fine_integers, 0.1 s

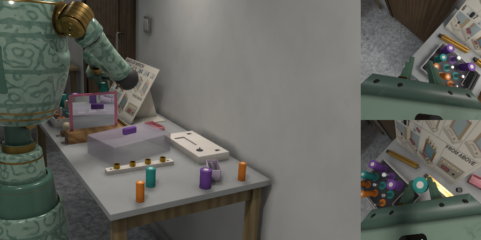R 519 -96 182, 60 9 -80, 16 -99 1, 33. L 544 292 203, 60 -17 -78, -25 -97 1, 34. Base. Camera -1317 -1070 634, 91 29 -28, 31 -95 3
51897,-9648,18168,-29309,-2374,-9916,3307,54432,29243,20305,28537,-3587,10035,3363,0,0,0

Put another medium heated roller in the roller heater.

52428,-3998,17695,-28547,-4723,-9648,2532,54427,29236,20316,28529,-3589,10038,3363,1,5,3
